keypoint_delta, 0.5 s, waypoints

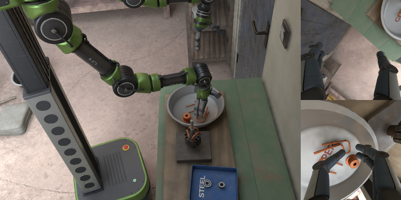R 85 1163 982, -18 92 -35, -42 -40 -82, 24, tips 0 -22 146, 12 20 147, -12 20 147. L 167 978 1306, 27 96 1, -84 24 -49, 126, tips 0 75 145, 12 -74 147, -12 -74 147. Base. Camera 1232, -10 72 68, 99 14 0

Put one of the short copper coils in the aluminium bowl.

R486432471472452408496451446t500510498i500491499m500493499 L500500500 B500500500
